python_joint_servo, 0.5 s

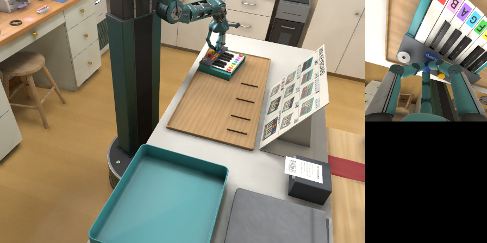R joints -80 -5 95 18 -54 151, 109 335 856, 0 1 -100, 23 -97 -1, 11, tips 0 -12 151, 13 7 151, -12 7 151. Torso joints 826. Base. Camera 887 -881 1575, -47 60 -65, 75 66 7
arm.servo_j([-1.401, -0.083, 1.666, 0.312, -0.941, 2.643])
arm.gripper.move(0.011)
arm.move_thumb(0.000, -0.012, 0.151)
arm.move_index(0.013, 0.007, 0.151)
arm.move_middle(-0.012, 0.007, 0.151)
torso.move(0.826)
base.move(0.000, 0.000, 0.000)

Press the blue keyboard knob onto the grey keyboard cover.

arm.servo_j([-1.397, -0.085, 1.683, 0.311, -0.962, 2.645])
arm.gripper.move(0.025)
arm.move_thumb(0.000, 0.015, 0.133)
arm.move_index(-0.022, -0.012, 0.123)
arm.move_middle(0.021, -0.012, 0.122)
